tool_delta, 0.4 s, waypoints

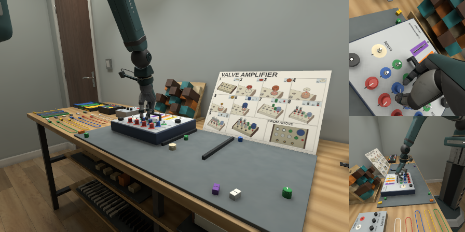R -129 179 754, -18 92 -35, 41 39 82, 11, tips 15 28 124, 15 66 125, 6 44 74. Base. Camera 266, 0 23 97, 100 1 0

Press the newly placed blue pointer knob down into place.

R501495501500500499499t500500500i500500500m500500500 B500500500
